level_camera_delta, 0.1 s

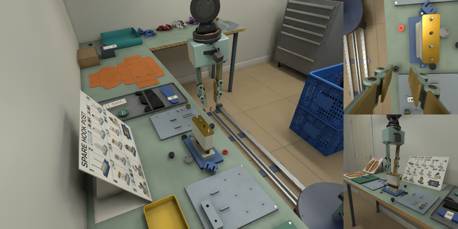R 114 457 678, 8 100 3, -98 8 -18, 38. Base. Camera 647, -5 61 79, 100 8 0

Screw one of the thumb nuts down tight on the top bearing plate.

R509507520497466503500 B500500500
